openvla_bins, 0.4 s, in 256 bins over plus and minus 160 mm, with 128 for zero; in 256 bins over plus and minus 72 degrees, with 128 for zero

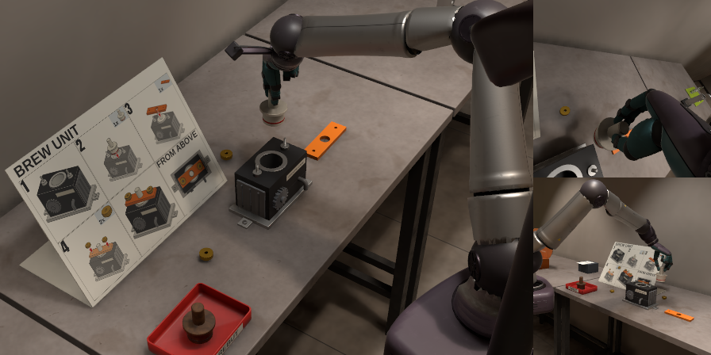R 15 -168 1660, 0 75 66, -13 -66 74, 13, tips 15 33 124, 24 62 125, 6 61 125, -10 43 56, -22 41 51. Base. Camera 1167, 0 -75 -66

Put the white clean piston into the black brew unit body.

125 169 90 127 132 132 0 128 128 128 128 128 128 128 128 128 128 128 128 128 128 128 128 128 128
